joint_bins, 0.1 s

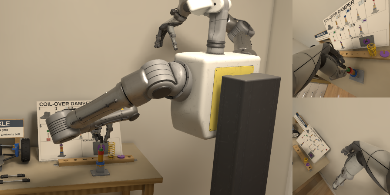R joints 94 74 -47 110 -94 98 -122, 525 -203 584, 0 0 -100, 100 0 0, 104, tips 9 -10 133, 25 112 135, 7 113 135, -11 113 131. L joints 44 41 -68 127 19 -104 100, 549 127 168, 0 0 -100, -95 -31 0, 23, tips 15 -31 134, 26 -70 135, 6 -71 135, -11 -43 71. Torso joints 830. Base. Camera -839 1092 734, 74 -64 -21, -65 -76 6

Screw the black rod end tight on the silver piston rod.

128 128 128 128 128 128 128 255 128 128 128 128 128 128 128 128 128 128 128 128 128 129 128 128 128 130 126 39 129 126 128 128 129 128 128 130 128 128 128 128 128 128 128 128
